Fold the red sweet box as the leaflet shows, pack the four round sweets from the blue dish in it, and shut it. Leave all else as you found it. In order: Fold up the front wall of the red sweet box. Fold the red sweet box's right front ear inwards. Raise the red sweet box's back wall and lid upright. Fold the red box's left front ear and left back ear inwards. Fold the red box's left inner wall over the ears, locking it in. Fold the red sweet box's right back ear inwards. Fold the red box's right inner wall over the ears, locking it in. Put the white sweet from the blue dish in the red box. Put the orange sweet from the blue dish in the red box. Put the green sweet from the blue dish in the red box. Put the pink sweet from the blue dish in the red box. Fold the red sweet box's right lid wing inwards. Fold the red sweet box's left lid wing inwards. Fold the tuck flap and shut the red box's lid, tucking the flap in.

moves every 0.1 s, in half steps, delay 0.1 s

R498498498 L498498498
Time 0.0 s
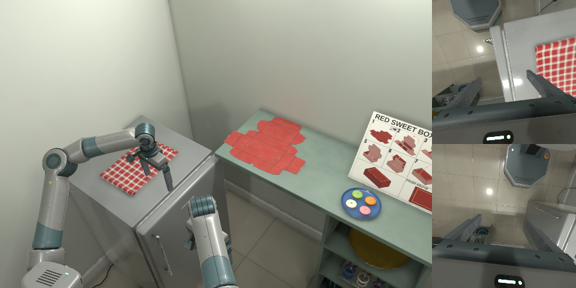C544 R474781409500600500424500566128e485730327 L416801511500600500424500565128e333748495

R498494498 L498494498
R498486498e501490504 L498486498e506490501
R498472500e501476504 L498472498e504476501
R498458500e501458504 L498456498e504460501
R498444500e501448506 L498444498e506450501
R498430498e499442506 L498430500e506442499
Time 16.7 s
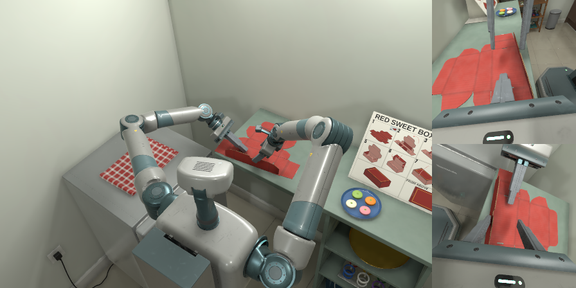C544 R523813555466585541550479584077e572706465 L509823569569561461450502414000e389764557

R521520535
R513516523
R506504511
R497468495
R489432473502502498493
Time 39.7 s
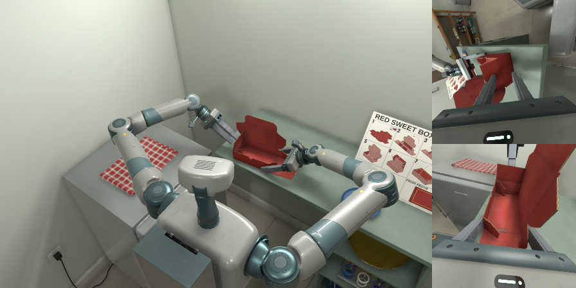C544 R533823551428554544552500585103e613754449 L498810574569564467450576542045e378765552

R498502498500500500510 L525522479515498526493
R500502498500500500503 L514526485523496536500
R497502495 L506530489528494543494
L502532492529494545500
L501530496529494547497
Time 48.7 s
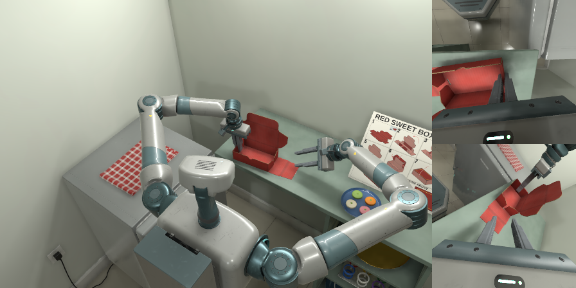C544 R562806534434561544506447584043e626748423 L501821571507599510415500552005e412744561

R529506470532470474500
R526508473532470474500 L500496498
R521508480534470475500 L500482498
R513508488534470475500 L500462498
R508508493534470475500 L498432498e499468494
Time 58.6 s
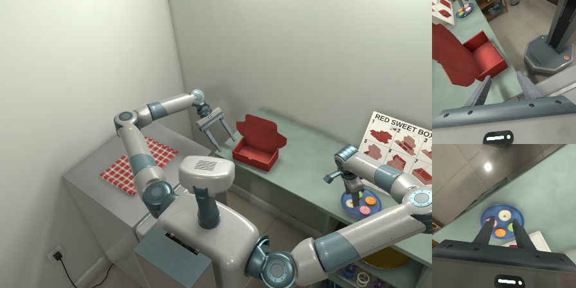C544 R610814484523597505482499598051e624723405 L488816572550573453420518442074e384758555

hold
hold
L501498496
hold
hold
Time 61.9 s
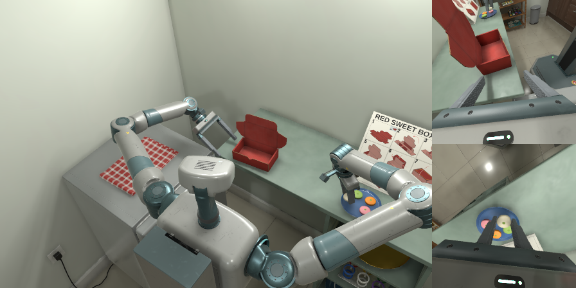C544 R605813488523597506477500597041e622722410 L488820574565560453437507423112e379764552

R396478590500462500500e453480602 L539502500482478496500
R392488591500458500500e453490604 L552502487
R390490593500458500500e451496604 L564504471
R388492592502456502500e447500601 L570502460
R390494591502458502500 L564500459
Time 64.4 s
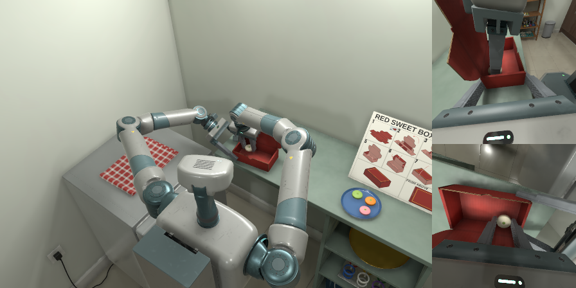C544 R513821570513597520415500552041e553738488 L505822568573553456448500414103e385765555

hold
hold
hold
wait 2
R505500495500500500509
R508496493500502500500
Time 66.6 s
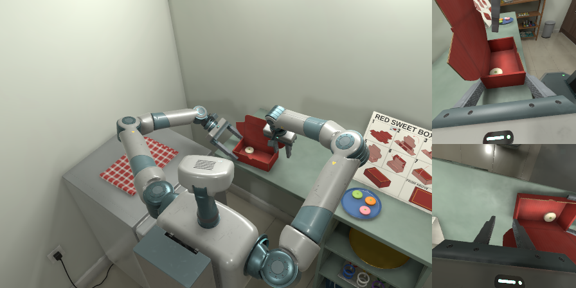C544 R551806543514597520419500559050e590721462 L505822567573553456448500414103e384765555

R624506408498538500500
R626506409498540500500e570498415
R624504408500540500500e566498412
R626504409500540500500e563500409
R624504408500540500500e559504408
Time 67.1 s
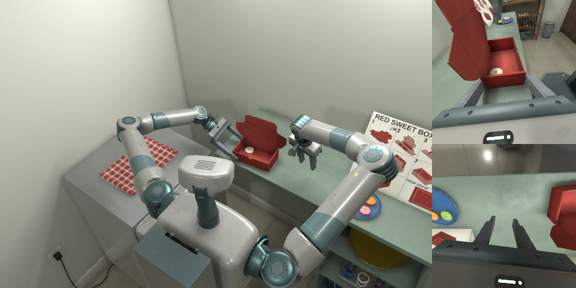C544 R575807526518597515436500577050e605720444 L505822567573553456448500414103e384766555

R624504408498540500500e557508406
R624504408498538500500e551510409
R624504408498538500500e549512408
R625504406498540500500e545514407
R624504408500540500500e540518408
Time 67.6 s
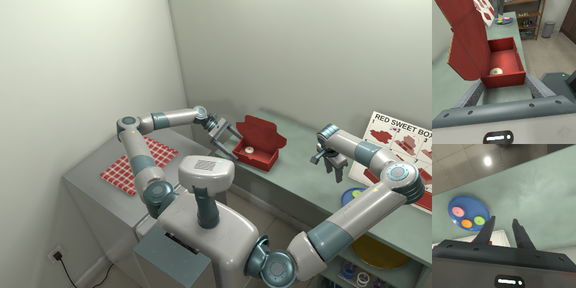C544 R599808509521597510458500591050e617721425 L505822567573553456448500414103e384766555

R624508408500540498500e536520412
R622520410500536498500e535530415
R614532416498530498500e530534427
R583534438500522500500e523532450
R547528463
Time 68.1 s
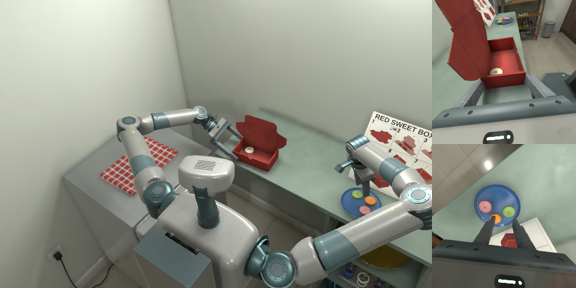C544 R623811491523597505482500598050e624725407 L505822567573553456448500414103e384766555

hold
hold
hold
hold
hold
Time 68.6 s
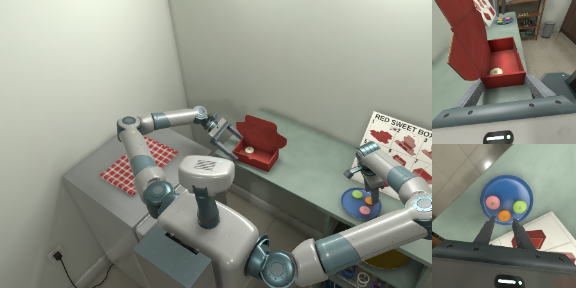C544 R629815487523597503487500599050e626728403 L505822567573553456448500414103e384766555

R500516498
R500534498498498498500
R498546498
R498544498
R498532498
R500518498
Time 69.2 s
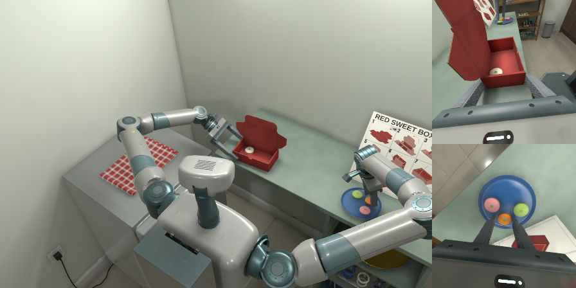C544 R629821487524597502487501599050e627730405 L505822567573553456448500414103e384765555

R500508498
hold
hold
R498498498502500500497
R498498498502500500496
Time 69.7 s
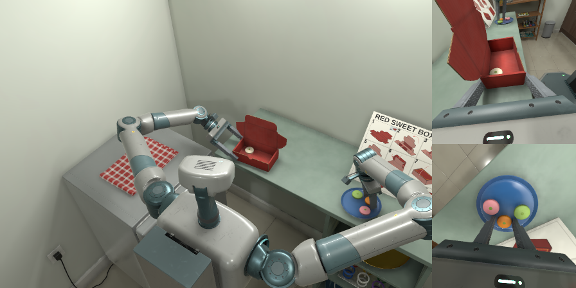C544 R629823487524597503487501599050e627732405 L505822567573553456448500414103e384765555

R500498498500500500497
R500498498500500500500
R500498498500500500497
hold
R498498498500500500497
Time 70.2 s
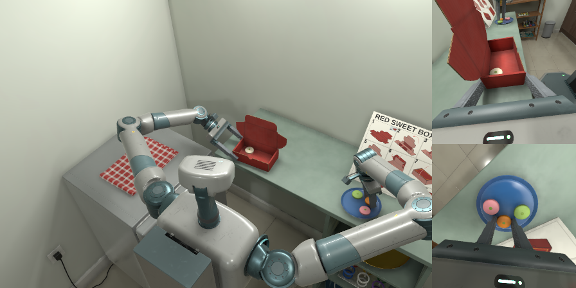C544 R629823487524597503487500599041e627732405 L505822567573553456448500414103e384765555

hold
R498496498
R500484498
R496466499
R479442512500496500500e488468510
R455424529500490500500e478454526
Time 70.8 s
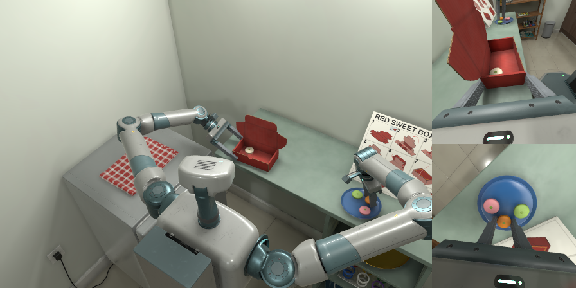C544 R629821487524597503487501599040e627731405 L505822567573553456448500414103e384765555

R425426551500480500500
R401442569500472500500
R386464580500466500500
R379482586500462500500e463480594
R375490587500462500500e457484601
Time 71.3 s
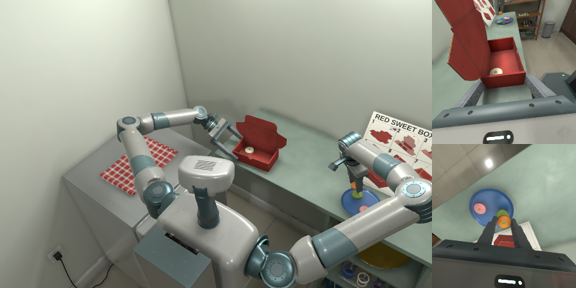C544 R613809499524597506471501596040e622723413 L505822567573553456448500414103e384766555

R373492587500460500500e453486602
R373492587500460500500e449490602
R373492587502460502500e445494601
R372494589502460502500
R373494587502460502500
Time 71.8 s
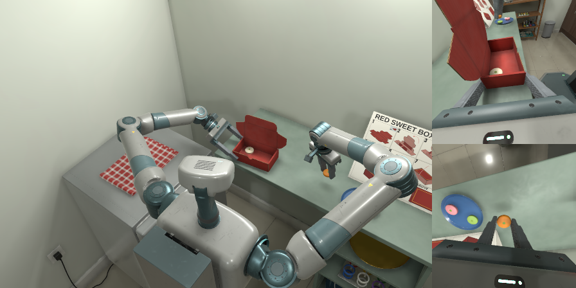C544 R589808516521597512447501585040e613720433 L505822567573553456448500414103e384766555

R373494587502460500500
R373492587502460500500e430506597
R373492587502460500500e424508596
R373490587502462500500e420510593
R375488587502464500500e414514592
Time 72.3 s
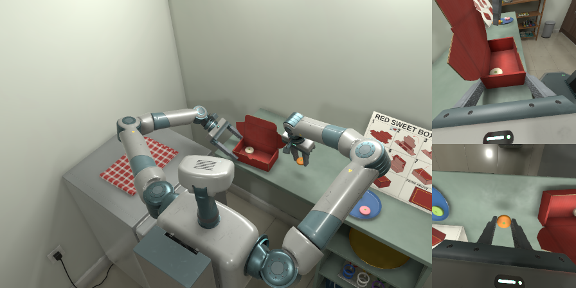C544 R564807534517597517426501568040e600720452 L505822567573553456448500414103e384765555

R375488587502468500500e411518589
R377492588500476500500e401522589
R377496588502484500500e393526589
R379510584502490500500e389532586
R387528578e393542579
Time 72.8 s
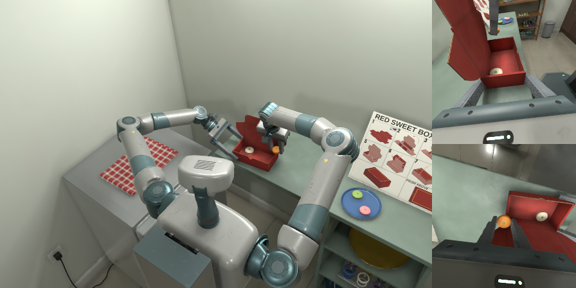C544 R540806552514597520416501554040e582723469 L505822567573553456448500414103e384766555

R416566555e420558567
R450596534e452568549
R481596512e481562531
R495572503e494544517
R500542498
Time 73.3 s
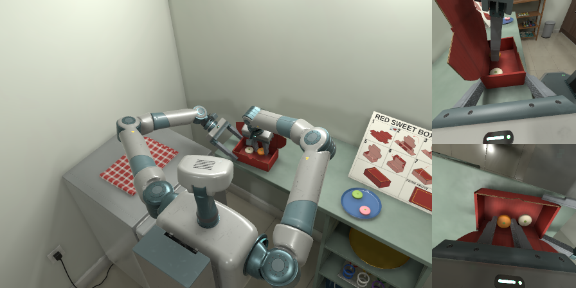C544 R527820561513597520415501552040e568732481 L505822568573553456448500414103e385765555

R498520498
hold
hold
hold
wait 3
R503498497
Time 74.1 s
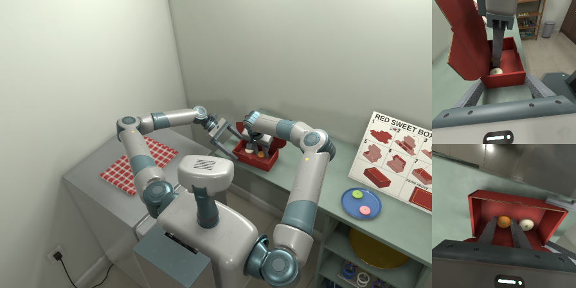C544 R527824561513597521415500552040e568735482 L505822567573553456448500414103e385765555

hold
hold
hold
R501498496500500500509
hold
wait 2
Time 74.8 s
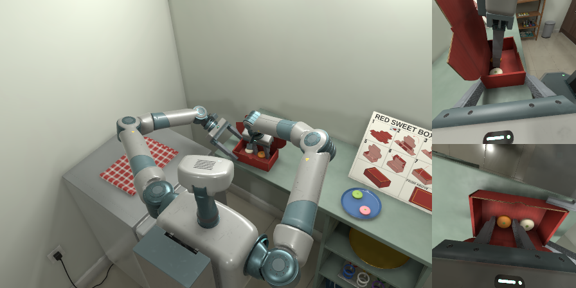C544 R527824561513597521415501552049e568735482 L505822567573553456448500414103e385765555

R500496498
R500482498
R500464498
R501428496
R506402491
R533400472
R566420449
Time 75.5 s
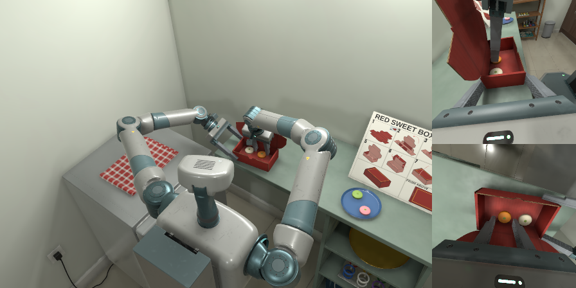C544 R527815561513597521415500552049e568731480 L505822568573553456448499414103e385765555

R595452429
R612476416e604474424
R618492411e606482419
R618500411498498500500e602490416
R616506411e601498411
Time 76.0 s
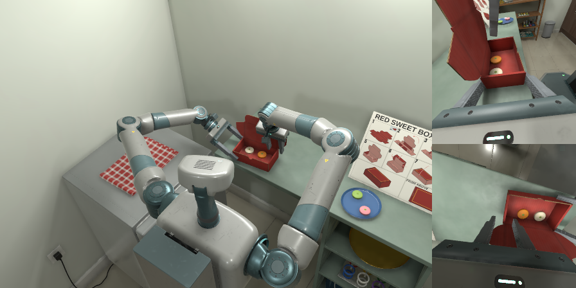C544 R544805549513597521415500552049e584723467 L505822567573553456448499414103e385765555

R618508411e598504409
R620508409498498500500e595506402
R620506411e590510399
R620506411500498500500e584512396
R619506413500498500500e578516394
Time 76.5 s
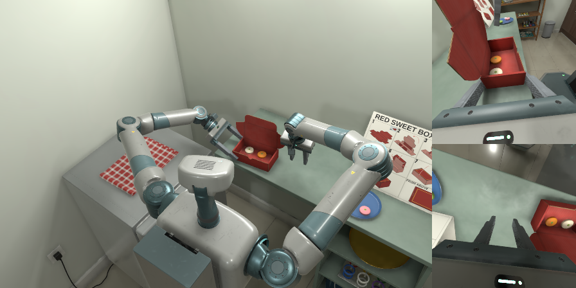C544 R567807532513597521414500551049e604722448 L505822568573553456448499414103e384765555

R621506414500498500500e573518391
R621506414e567522390
R622506412498498500500e561524388
R620506411498498500500e555526387
R621504414498496500500e549528388
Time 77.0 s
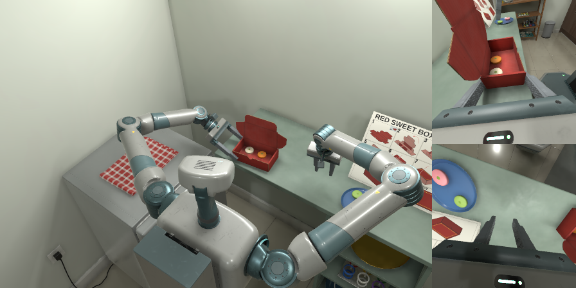C544 R590808516512597522413500549049e618725426 L505822567573553456448499414103e384766555

R619506413e545532389
R619520415e539538394
R610532419500498500500e533542405
R580536442
R545528465
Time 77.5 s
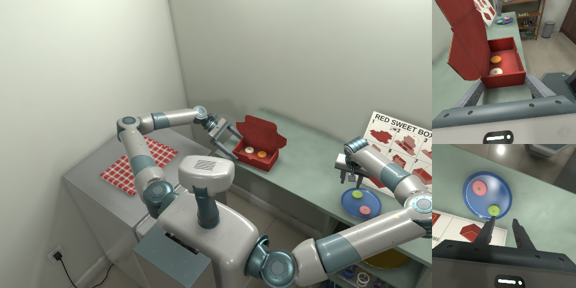C544 R613811500512597521412500548049e627732404 L505822567573553456448499414103e384765555

hold
hold
hold
hold
hold
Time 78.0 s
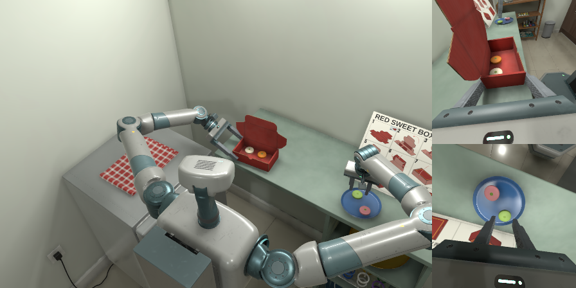C544 R619815496512597521412500547049e629735399 L505822567573553456448499414103e385765555

hold
hold
R498498500
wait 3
R500516500
R500532500500502500500
R500544500
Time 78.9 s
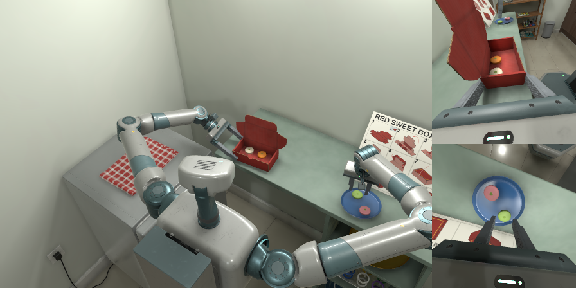C544 R619816496512597521412500547049e629735399 L505822567573553456448499414103e385765555

R500544500
R498532498
R498520498
R498508498
hold
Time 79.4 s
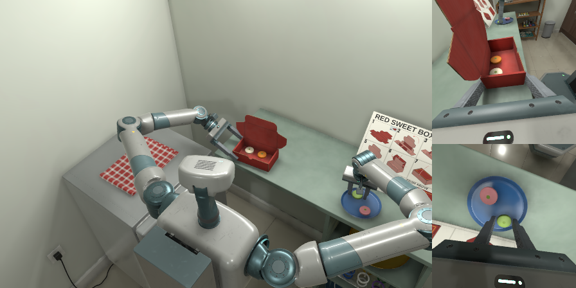C544 R619823496512597521412500548049e630738401 L505822567573553456448499414103e385765555

hold
R500500498500500500497
hold
R500500498500500500497
hold
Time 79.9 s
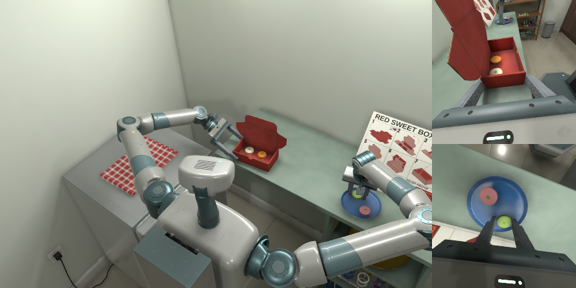C544 R619823496512597521412500548043e630739401 L505822567573553456448499414103e385765555

R498498498500500500497
hold
R498498498500500500497
hold
R500496498
R500482498
R496466499
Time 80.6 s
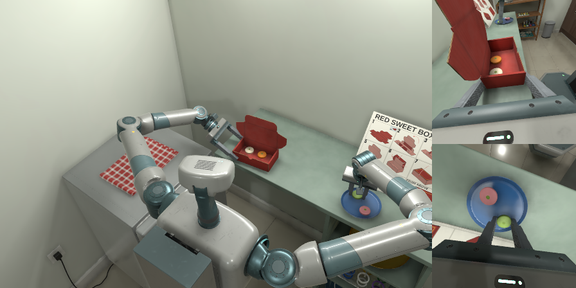C544 R619823496512597521412500548041e630739401 L505822567573553456448499414103e384765555

R477440509e489466514
R454424523
R423426543
R400442556500502500500
R384464565e461460602
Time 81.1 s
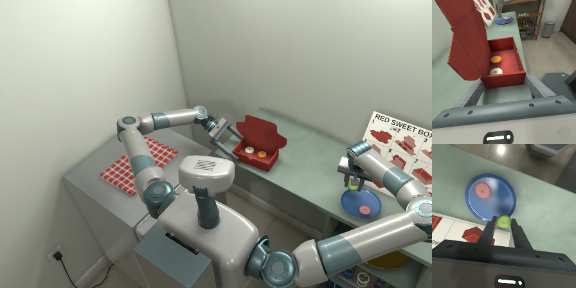C544 R612812500512597521412500548041e627733404 L505822567572553456448499414103e384765555

R376478571500504500500e455464613
R374486573e448466618
R372490572e443474619
R370492572500502500500e437476619
R370492572e434482617
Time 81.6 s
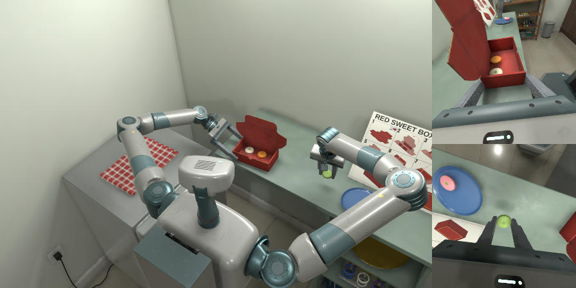C544 R588808515513597521413501550041e619725424 L505822567573553456448499414103e385766555

R370492572502502500500e428486615
R372492572502502500500e423488610
R372492572502504502500e415490608
R372490572
R372490572
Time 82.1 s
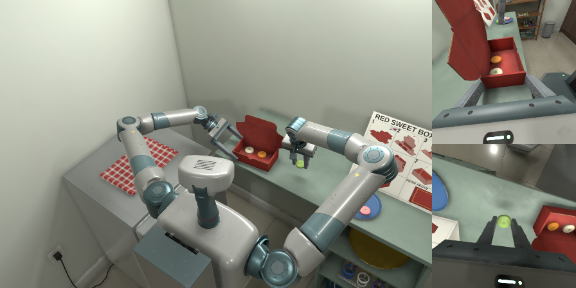C544 R563807529513597520414501551041e604721447 L505822568573553456448500414103e384765555

R372488572
R370490570
R370494570e388508592
R370498572
R372502572
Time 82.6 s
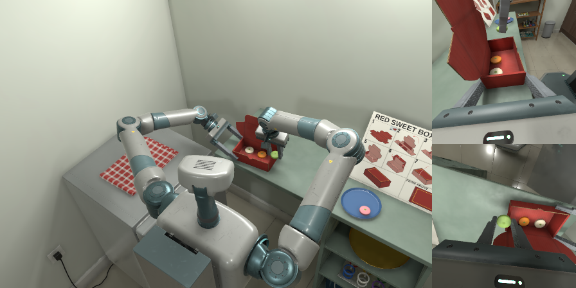C544 R537805544513597520415501552041e585721466 L505822567573553456448500414103e384765555

R374514571502500500500
R381530566
R412566548
R447594527
R479592510e475554529
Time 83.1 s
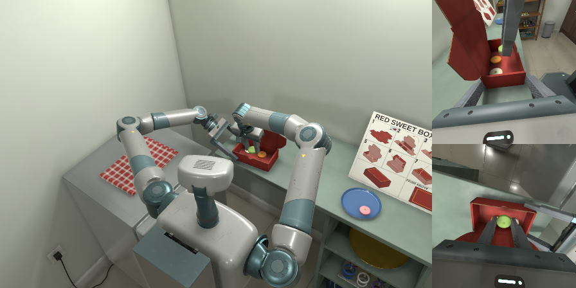C544 R515812557513597520415501552041e563726481 L505822568573553456448500414103e385765555

R496570501502500500500
R498540498
R499520496
R499508496
hold
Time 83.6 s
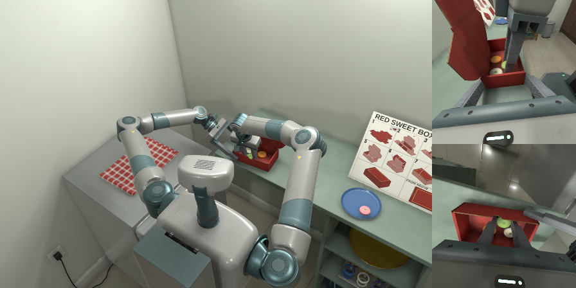C544 R513823558513597520415500552041e560733484 L505822567573553456448500414103e385765555

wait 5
R503498497
hold
hold
hold
hold
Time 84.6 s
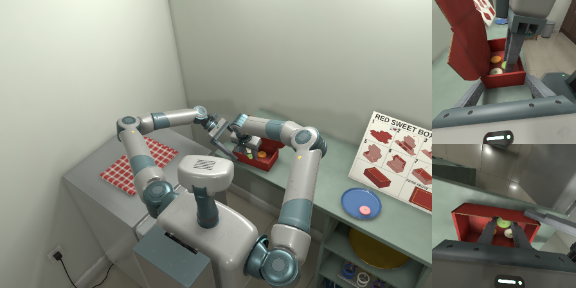C544 R514824558513597520415500552041e561734484 L505822567573553456448500414103e385765555

R500498498500500500508
hold
hold
hold
R501490496
R501476496
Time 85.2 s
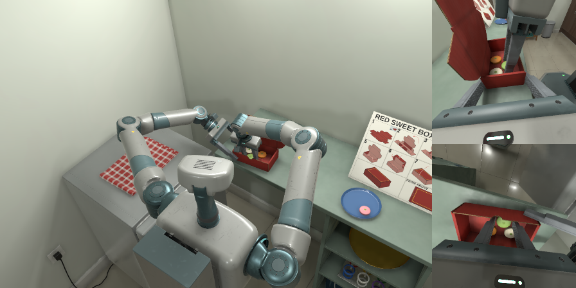C544 R514824558513597520415500552049e561734484 L505822567573553456448500414103e385765555

R501446496
R501410496
R518398483
R550410458
R582440434
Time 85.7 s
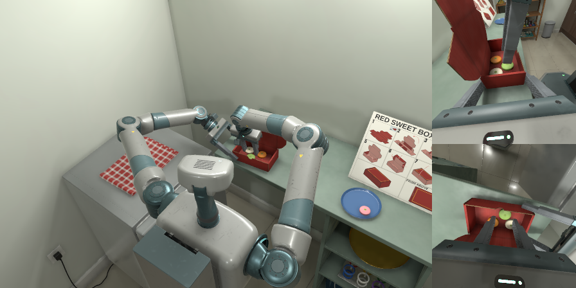C544 R515811557513597521415500552049e561728482 L505822568573553456448500414103e385765555

R606464417e605462431
R616482411500498500500e611472424
R616492409e610478419
R616498409500496500500e609488415
R616502409498494500500e607496413
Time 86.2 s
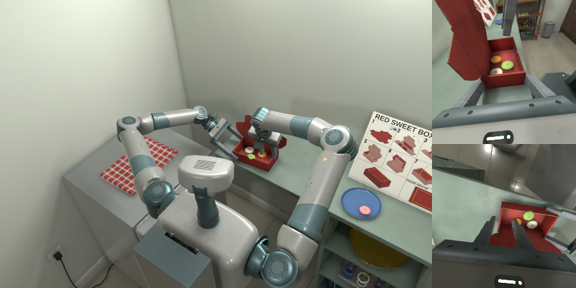C544 R535805542513597521414500551049e581720468 L505822567573553456448500414103e385766555

R616506409498490500500e606504406
R614506408498486500500e603510402
R614508408498484500500e601514395
R616506409498484500500e596518390
R616506409498484500500e591520383
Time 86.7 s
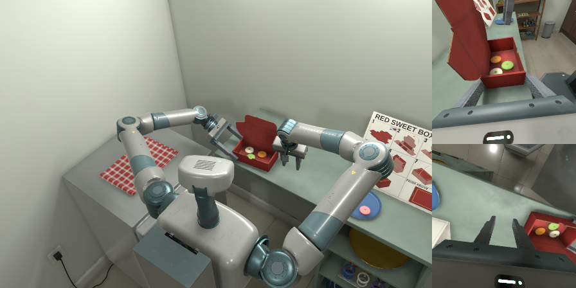C544 R557807525511597522410500544049e602720449 L505822567573553456448500414103e384766555

R616504409500482500500e584524379
R616504409500482500500
R616504409500482500500
R616504409498484500500
R614504408498482500500e553534370
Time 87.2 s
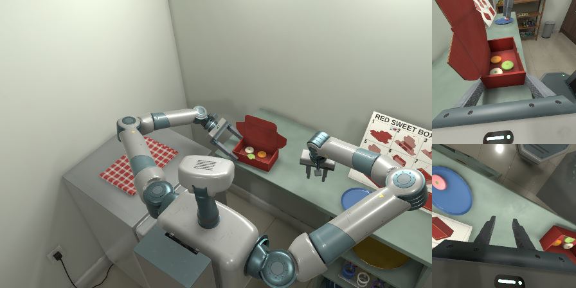C544 R580808508508597523406500533049e619724424 L505822567573553456448500414103e384766555

R616504409498482500500e545536369
R614504408500482500500e537538367
R616506409500484500500e530542369
R616504409500484498500
R616512411500484498500
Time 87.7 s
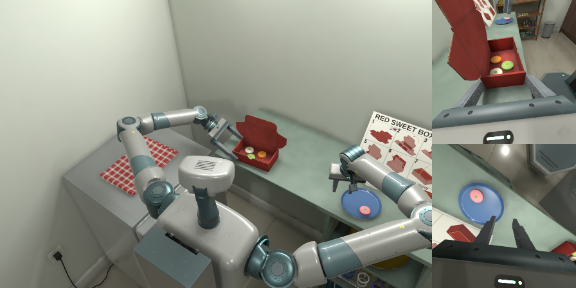C544 R603809490505597524402499522049e628731397 L505822567573553456448500414103e384766555

R611526412500484498500
R591534428
R560532452
R528522475498498500500
L498498500
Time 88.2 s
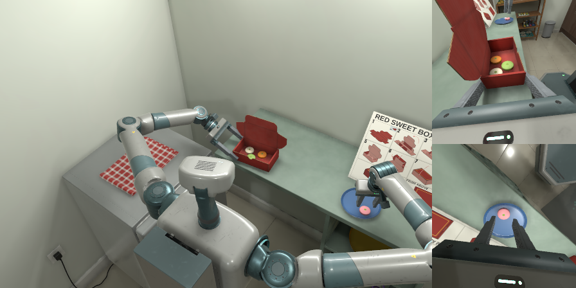C544 R621814476503597525401500514049e630741376 L505822567572553456448500414103e384766555

hold
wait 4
R498498500
hold
hold
R496516501e501498504
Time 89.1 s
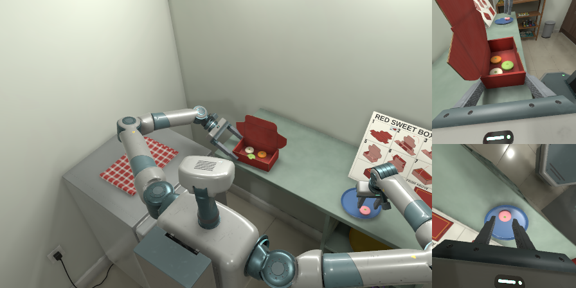C544 R621815476503597524401500514049e631742376 L505822567573553456448500414103e385766555

R496532501502498498500
R496542501
R498542500
R498532498
R498520498500500500500
